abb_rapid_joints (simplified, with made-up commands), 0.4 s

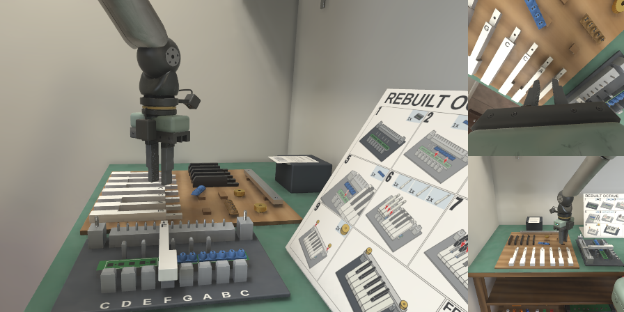R joints 60 21 7 118 -4 41 -5, 298 -349 83, -1 0 -100, -71 -71 0, 24. Torso joints 520. Base. Camera -345 -347 262, 95 -22 -21, -21 -98 4
MoveAbsJ [59.7,20.8,7.4,118.3,-4.4,41.3,-4.6], v10, fine, tool0;
g_MoveTo 23.9;
Set_torso [520.2];
Set_base [0.0,0.0,0.0];

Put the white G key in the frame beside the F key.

MoveAbsJ [42.3,29.5,-0.6,103.7,0.2,46.9,39.6], v300, fine, tool0;
